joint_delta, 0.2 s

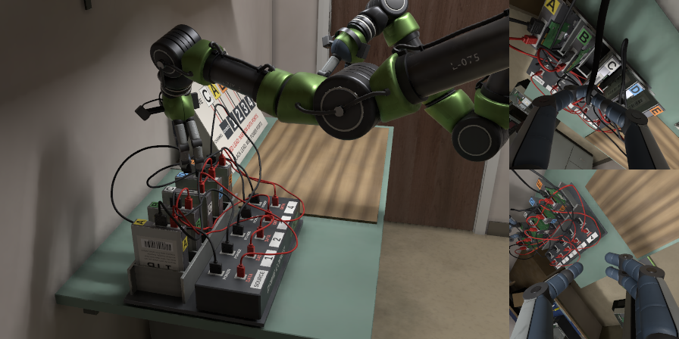R joints 22 5 137 61 -102 138, 471 -222 309, 27 27 -92, -52 -76 -38, 31, tips 0 -25 145, 12 24 147, -12 24 147. L joints -17 53 50 20 -79 145, 732 -7 228, -14 10 -99, 59 -79 -16, 12, tips 0 3 143, 12 -11 143, -12 -42 147. Torso joints 722. Base. Camera 329 954 690, 24 -87 -43, -97 -25 -2

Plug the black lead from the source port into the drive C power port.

R500501499500500500499t500500500i500500500m500500500 L500497502501503499488t500477485i500528484m500500500 B500500500
